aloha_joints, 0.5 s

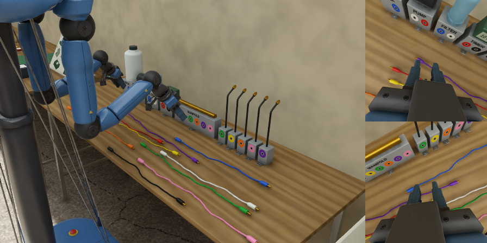R joints 1 -7 125 -10 -84 15, 493 -264 179, 56 -19 -81, -32 -95 0, 28. L joints 0 -6 124 -10 -84 15, 504 252 179, 56 17 -81, 29 -96 0, 28. Torso joints 742. Base. Camera -441 -1341 822, 59 68 -43, 76 -66 0
[-0.006, -0.097, 2.163, -0.175, -1.462, 0.258, 0.30, 0.022, -0.123, 2.190, -0.177, -1.464, 0.268, 0.30, 0.742, 0.000, 0.000, 0.000]

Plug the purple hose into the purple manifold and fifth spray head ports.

[-0.055, -0.005, 1.996, -0.333, -1.548, 0.601, 0.30, -0.003, -0.057, 2.053, -0.343, -1.557, 0.624, 0.30, 0.742, 0.000, 0.000, 0.000]
